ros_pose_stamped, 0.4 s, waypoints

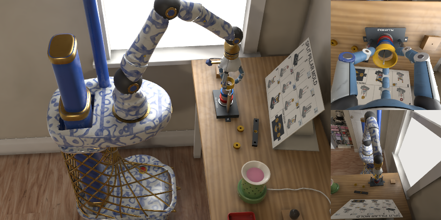R 480 118 152, 0 0 -100, 49 87 0, 52, tips 0 -35 146, 29 16 146, -30 17 146. Base. Camera 179 -1242 1537, 1 66 -75, 100 -4 -2
pose: {position: {x: 0.4798, y: 0.1179, z: 0.1523}, orientation: {x: -0.254, y: -0.967, z: 0.002, w: 0.000}}
gripper: {position: 0.0523}
thumb: {thumb_x: 0.0000, thumb_y: -0.0354, thumb_z: 0.1460}
index: {index_x: 0.0285, index_y: 0.0164, index_z: 0.1460}
middle: {middle_x: -0.0297, middle_y: 0.0169, middle_z: 0.1461}
base: {forward: 0.0000, left: 0.0000, turn_left: 0.000}

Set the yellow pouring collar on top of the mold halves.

pose: {position: {x: 0.4804, y: 0.1166, z: 0.1470}, orientation: {x: -0.254, y: -0.967, z: 0.003, w: -0.004}}
gripper: {position: 0.0374}
thumb: {thumb_x: 0.0000, thumb_y: -0.0252, thumb_z: 0.1432}
index: {index_x: 0.0151, index_y: 0.0088, index_z: 0.1415}
middle: {middle_x: -0.0166, middle_y: 0.0089, middle_z: 0.1415}
base: {forward: -0.0001, left: -0.0001, turn_left: 0.000}
